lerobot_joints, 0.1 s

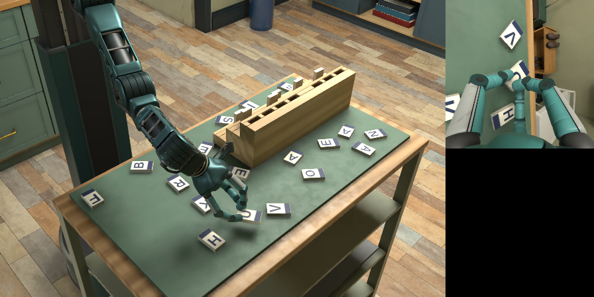R joints 12 61 37 38 -107 5, 728 6 923, 59 40 -70, 79 -47 39, 18, tips 0 -22 153, -5 -3 139, -21 12 153. Torso joints 610. Base. Camera 1337 -547 1776, -60 49 -63, 63 78 0
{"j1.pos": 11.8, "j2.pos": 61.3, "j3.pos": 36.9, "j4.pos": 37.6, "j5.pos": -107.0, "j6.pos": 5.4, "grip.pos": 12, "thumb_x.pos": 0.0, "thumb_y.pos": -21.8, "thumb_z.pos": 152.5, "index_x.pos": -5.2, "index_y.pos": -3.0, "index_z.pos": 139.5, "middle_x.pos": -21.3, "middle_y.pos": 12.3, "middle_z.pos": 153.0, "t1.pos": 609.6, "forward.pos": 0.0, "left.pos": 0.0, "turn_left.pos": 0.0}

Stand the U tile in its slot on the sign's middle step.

{"j1.pos": 7.2, "j2.pos": 63.7, "j3.pos": 38.9, "j4.pos": 29.7, "j5.pos": -109.8, "j6.pos": -4.6, "grip.pos": 2, "thumb_x.pos": 0.0, "thumb_y.pos": -10.8, "thumb_z.pos": 147.5, "index_x.pos": 6.9, "index_y.pos": 3.8, "index_z.pos": 147.9, "middle_x.pos": -7.3, "middle_y.pos": 4.3, "middle_z.pos": 146.0, "t1.pos": 609.6, "forward.pos": -0.2, "left.pos": 0.0, "turn_left.pos": 0.0}
